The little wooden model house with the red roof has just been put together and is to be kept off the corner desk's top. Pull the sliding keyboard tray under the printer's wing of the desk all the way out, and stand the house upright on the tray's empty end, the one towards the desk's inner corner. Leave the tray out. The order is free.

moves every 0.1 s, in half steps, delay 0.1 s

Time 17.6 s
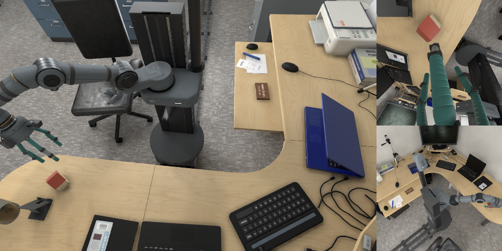C558 R342706344530594482427535558094e367634391

R478538443519498530500
R478550445519498528500
R481552451514500523500
R485542462507500518500
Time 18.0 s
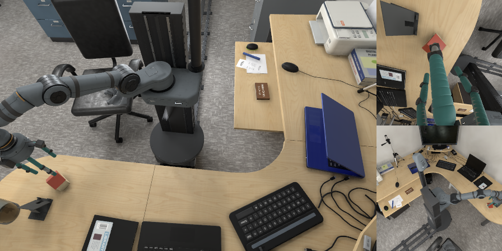C558 R336715330507600498421507561094e374644372

R491522482502500511500
R497506495
R498500500
hold
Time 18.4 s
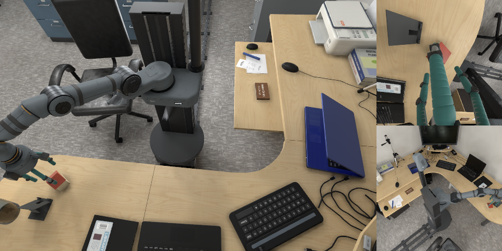C558 R335719327500600500421500562094e375645370

R498504500
R498522500500498500500
R496542499
R496556497
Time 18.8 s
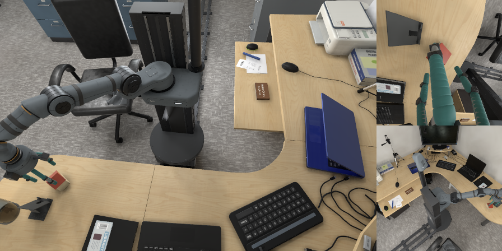C558 R335722327500600500421500561094e374647370

R496558497e492524500
R498554500e491522502
R498548502e493518503
R498540500e494518501
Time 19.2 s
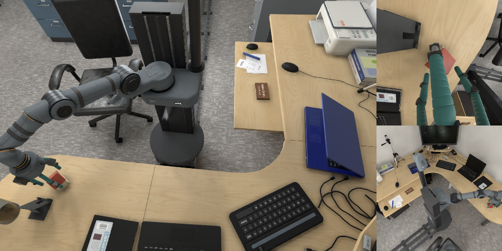C558 R334734326500600500421500561094e373652370

R500530498e496514501
R500518498
hold
hold
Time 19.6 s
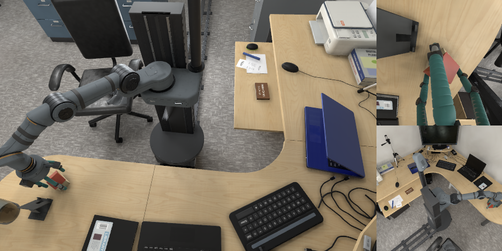C558 R334740326500600500421500561094e372654370

R500500502500500500460
R500500500500500500460
R500500500500500500460
R500500500500500500460
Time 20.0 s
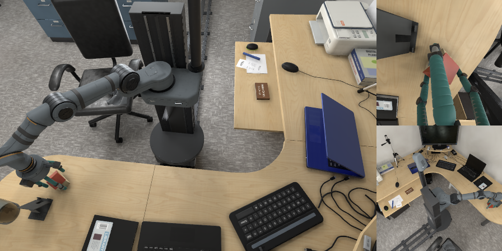C558 R334740326500600500421500561085e372654370

R500500500500500500460
R500500500500500500460
R500500500500500500490
R500500500500500500490
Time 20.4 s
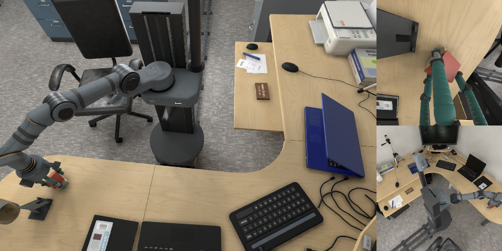C558 R334740326500600500421500561067e372654370

R500500500500500500490
hold
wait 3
R500476500
R502452500
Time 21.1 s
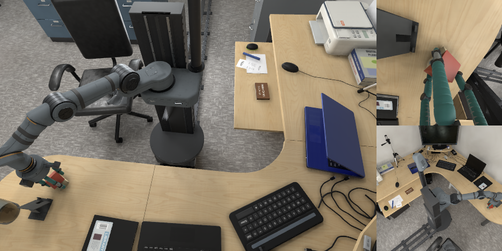C558 R334740326500600500421500561067e372654370

R509430506
R520420512502500500500
R538418515
R554426517
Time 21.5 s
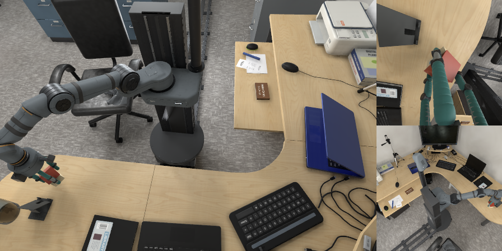C558 R337724328499600500421500561067e375645372

R568436517502498500500
R577448515
R579458511502496498500
R578468509e541462522
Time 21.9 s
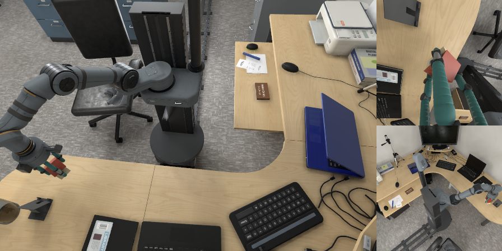C558 R354710331498600500420499559067e387624380

R566478507503496496500
R550486506
R528494501
R508500500500500500500
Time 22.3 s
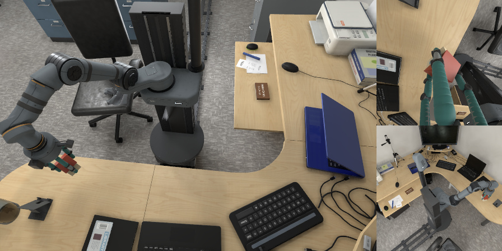C558 R365706332499600500419499558067e392620383

hold
hold
R528498501500498500500
R561498502500496500500
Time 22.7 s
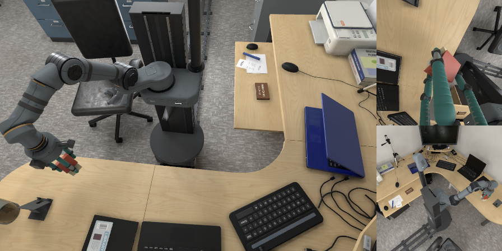C558 R365706333500600501419499558067e393620383

R587496505500494500500
R600496507498494498500
R606498508500492498500
R608498511500492498500
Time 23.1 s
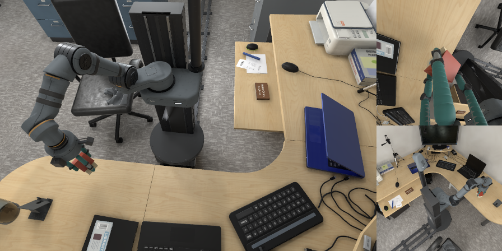C558 R385706334499600499416500554067e402614387

R608500511500492498500
R608500513500492498500
R607500515502492498500
R607502515502492498500
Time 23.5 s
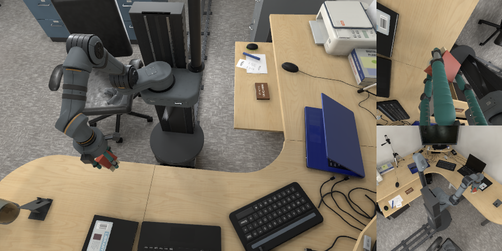C558 R409706337499600499413500549067e413609391

R607504517500492498500
R606504521500492498500
R606504522500492498500e537498507
R606506522500490498500e536502503
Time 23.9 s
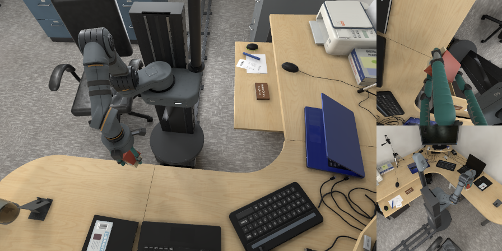C558 R433707341500600499410500543067e423606393

R603506526500490498500
R603506528500492498500
R605508528500492498500
R604508532502490498500
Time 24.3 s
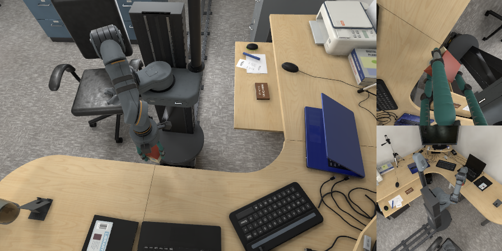C558 R456709347500600499407500537067e432605394

R601510536502490498500
R599510537500492498500
R598510541500492500500
R598512543500490500500
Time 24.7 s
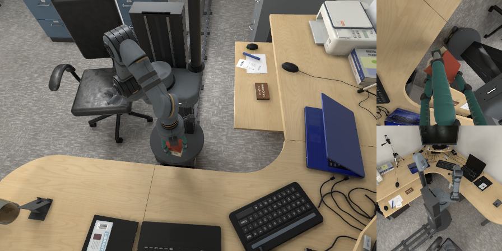C558 R481711356499600500405500530067e446606392

R597514545500490498500
R595512547500492498500
R592512550500492498500
R594514553500492498500
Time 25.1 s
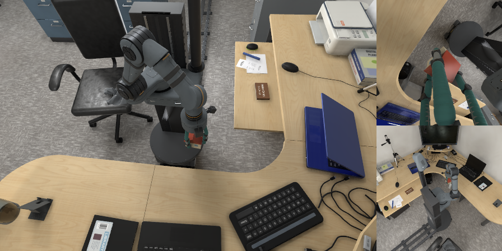C558 R500714366499600500403499524067e456608392

R591516556500494498500
R589518558500494498500
R589518558500492498500e562526514
R586518559500494498500
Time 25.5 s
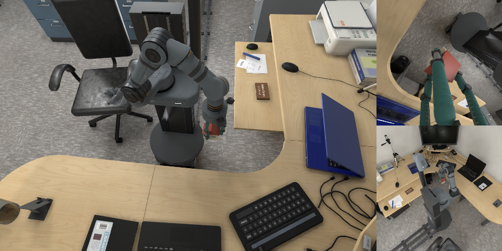C558 R520718379499600500402500519067e471611393

R584520563500494498500
R583522565500494498500
R583522565500496498500
R581522565500496498500
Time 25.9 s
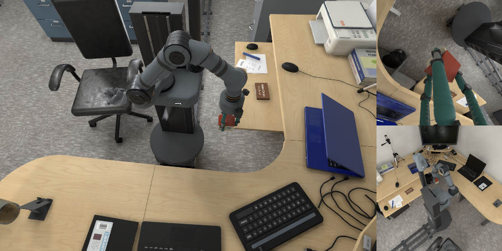C558 R539723393499600500401499515067e487617397

R579524566500496498500
R578526568500496498500
R578528568
R578530568500498498500
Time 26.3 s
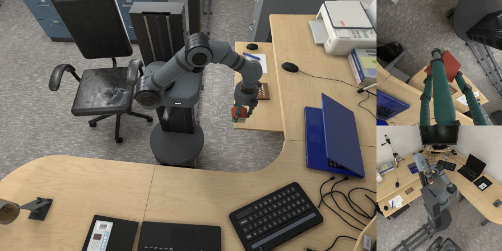C558 R558730410499600500401499512067e507627406

R576530570
R574532569
R572536569
R572538569
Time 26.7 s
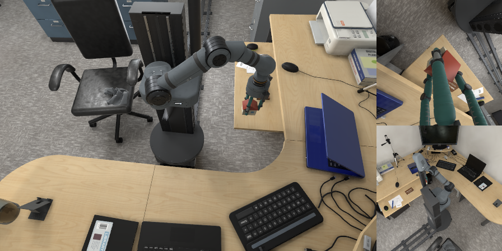C558 R575737426499600500401499511067e523637415

R570542569
R565550565
R554564555501502496500
R543574541
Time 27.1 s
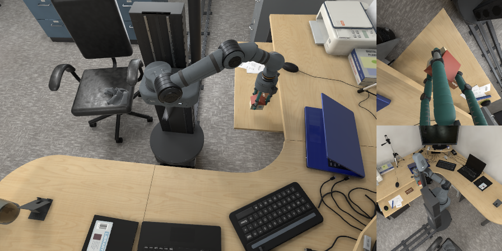C558 R587747440499600500401499512067e535647423

R524572521501502496500
R509562504
R503546496
R501534494
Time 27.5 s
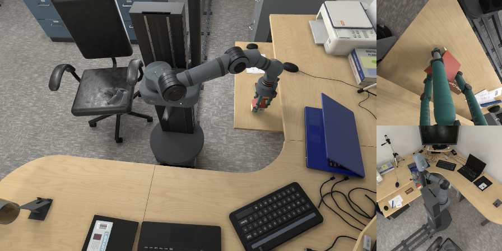C558 R591763444500600500401500513067e542661428

R501528496500500500500
R500522498
R500510500
hold
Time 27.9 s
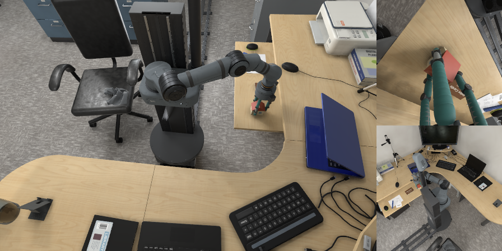C558 R592768444500600500401500513067e543664428

R498500500
hold
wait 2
R500500500500500500527
hold
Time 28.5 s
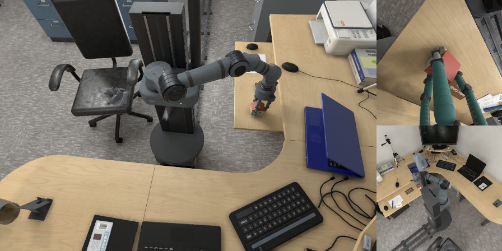C558 R591768444500600500401500513067e543664428

hold
hold
hold
hold
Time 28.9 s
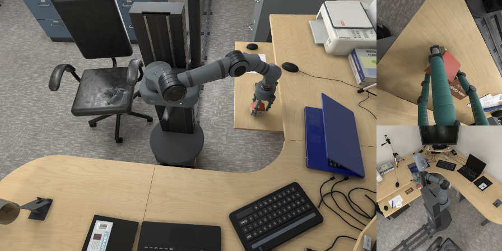C558 R591768444500600500401500513089e543664428

R500488500
R500464500
R498438500
R496420499
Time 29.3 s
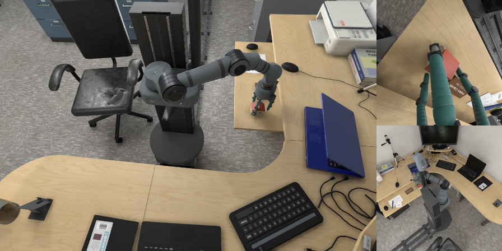C558 R591762444501600500401501513094e541658427

R492412500500500502512
R484410501e476442495
R469416504500500502528e464444495
R448430504e449446492
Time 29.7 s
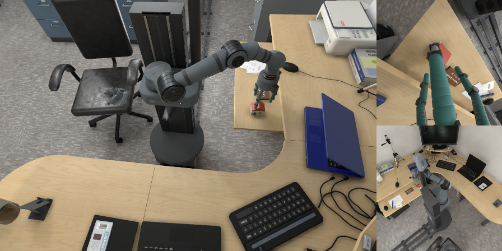C558 R590745444501600500401501513098e537648426

R442448505500500502523
R448470504
R465488503500500502500
R485496503
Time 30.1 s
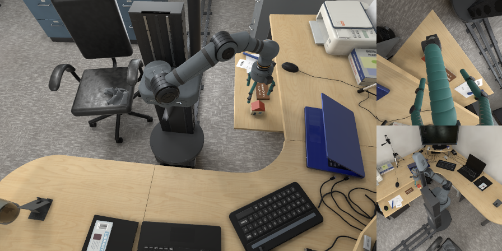C558 R577733445501600500401501513128e525637425

hold
hold
hold
hold
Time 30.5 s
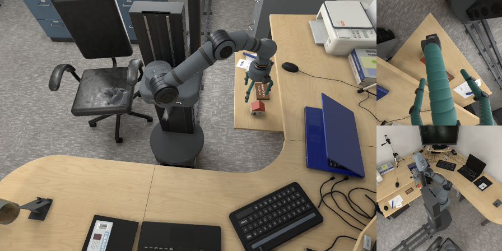C558 R576733445500600500401500513128e525637425

hold
R500500500
hold
hold
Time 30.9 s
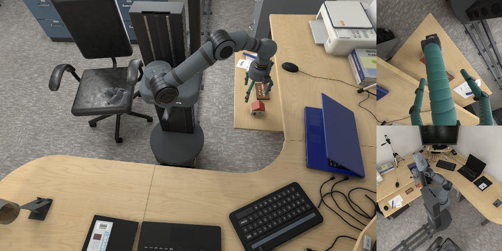C558 R576733445500600500401500513128e525637425

hold
hold
hold
hold
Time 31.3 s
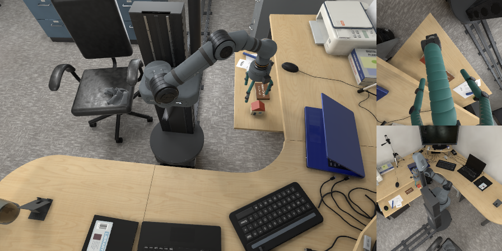C558 R576733445500600500401500513128e525637425

done
